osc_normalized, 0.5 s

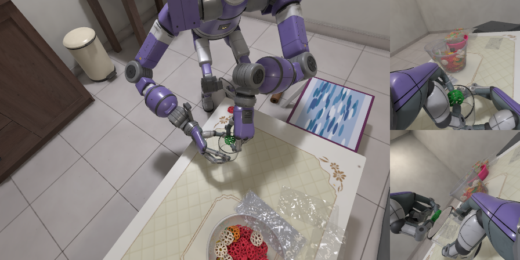R 633 -136 129, 33 94 -12, 95 -33 1, 70, tips 15 7 125, 20 93 128, 4 90 125, -13 89 121. L 637 -128 168, 0 -32 -95, -100 -1 1, 18, tips 17 -23 107, 17 -69 108, 6 -43 67, -10 -41 60. Camera 923 -236 752, -52 0 -85, 18 98 -11

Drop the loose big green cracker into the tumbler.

[0.000, 0.000, 0.000, 0.000, 0.000, 0.000, -0.14, 0.000, 0.000, 0.000, 0.000, 0.000, 0.000, 0.000, 0.000, 0.000, 0.000, 0.000, 0.000, 0.002, -0.003, 0.001, 0.000, 0.000, 0.000, 0.46, -0.006, 0.028, 0.002, -0.007, -0.041, -0.001, 0.000, 0.000, 0.016, 0.000, 0.004, 0.012]
